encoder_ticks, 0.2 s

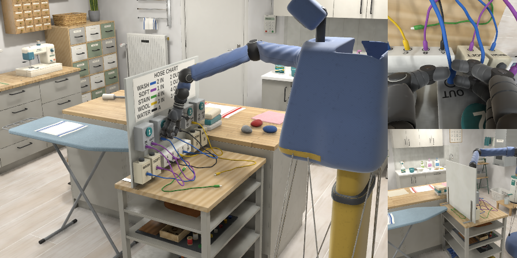R joints 91 33 -106 87 -57 -2 54, 909 -127 231, 21 21 -95, -3 98 21, 3, tips 0 -15 158, 15 7 161, -15 13 160. Torso joints 886. Base. Camera -516 1993 1134, 49 -81 -32, -86 -51 -2
3083,2422,840,3041,1394,2030,2664,3,0,-15,158,15,7,161,-15,13,160,886,0,0,2048

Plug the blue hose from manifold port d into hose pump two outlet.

3083,2415,841,3022,1394,2038,2655,0,0,2,147,15,-8,151,-15,-2,152,887,0,0,2048
